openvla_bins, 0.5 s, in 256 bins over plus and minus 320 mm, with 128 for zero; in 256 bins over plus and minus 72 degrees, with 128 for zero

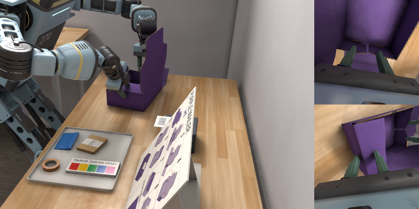R -127 -58 1383, 22 47 85, 25 -87 42, 38. L -48 -152 1586, -3 90 44, -95 -17 27, 53. Base. Camera 656, 4 -89 -45

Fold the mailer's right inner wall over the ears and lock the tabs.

130 132 133 83 142 120 67 128 125 126 128 128 128 121 128 128 128
